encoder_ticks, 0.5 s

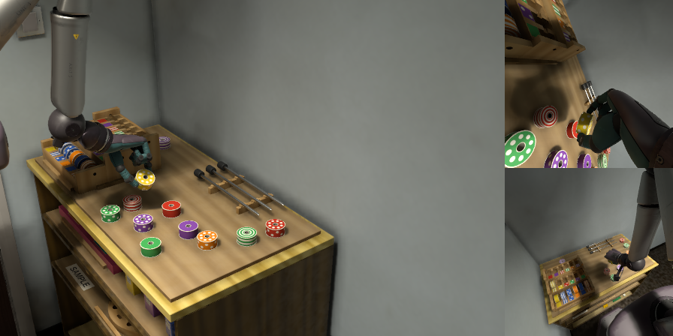R joints 16 53 -1 136 -15 -61 -34, 434 -71 111, 30 -32 -90, 90 42 15, 27, tips 15 17 124, 15 73 125, 6 45 66, -10 42 58, -22 40 53. Torso joints 721. Base. Camera -114 -1224 784, 54 70 -46, 79 -61 0
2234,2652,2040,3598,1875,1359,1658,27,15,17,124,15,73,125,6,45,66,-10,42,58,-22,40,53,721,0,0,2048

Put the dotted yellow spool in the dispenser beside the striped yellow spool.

2147,2593,2222,3606,2035,1429,1779,11,16,24,123,16,66,124,6,45,66,-10,41,59,-21,40,53,720,0,0,2048
